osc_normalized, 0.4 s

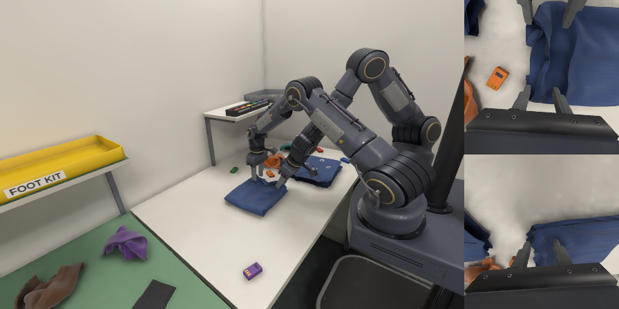R 456 72 44, 43 6 -90, -2 100 5, 46. L 583 77 43, 0 5 -100, -3 100 5, 44. Base. Camera 36 784 563, 65 -65 -41, -73 -67 -9

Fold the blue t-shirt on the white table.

[0.000, 0.003, -0.132, 0.003, -0.010, -0.001, 0.23, -0.002, 0.001, -0.132, 0.015, -0.005, -0.001, 0.19, 0.000, 0.000, 0.000]
